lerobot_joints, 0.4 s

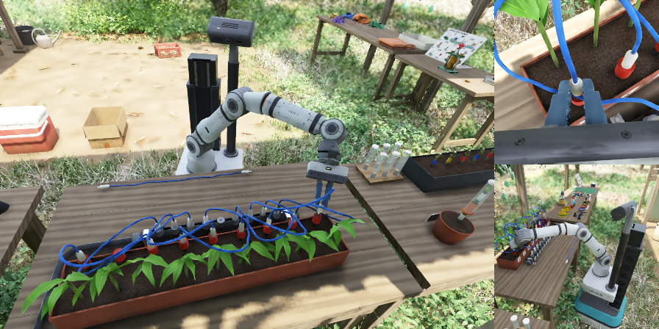R joints -51 33 57 -43 70 71, 605 455 166, 70 -14 -70, -20 -98 0, 13. Torso joints 186. Base. Camera 1111 208 726, -77 3 -64, -2 100 6
{"j1.pos": -51.4, "j2.pos": 33.5, "j3.pos": 57.3, "j4.pos": -42.5, "j5.pos": 70.3, "j6.pos": 70.9, "grip.pos": 12, "t1.pos": 186.3, "forward.pos": 0.0, "left.pos": 0.0, "turn_left.pos": 0.0}

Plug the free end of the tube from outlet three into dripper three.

{"j1.pos": -51.6, "j2.pos": 33.4, "j3.pos": 59.3, "j4.pos": -43.0, "j5.pos": 69.1, "j6.pos": 72.4, "grip.pos": 0, "t1.pos": 186.3, "forward.pos": 0.0, "left.pos": 0.0, "turn_left.pos": 0.0}
